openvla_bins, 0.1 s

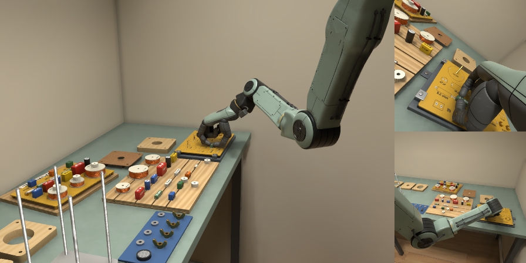R 54 56 1409, -11 93 34, -92 -22 31, 0, tips 22 44 128, 24 69 130, 8 53 78, -13 50 70. Camera 503, -1 -95 -30

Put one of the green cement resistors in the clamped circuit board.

128 128 128 128 128 128 0 128 125 129 128 131 129 128 128 128 128 127 129
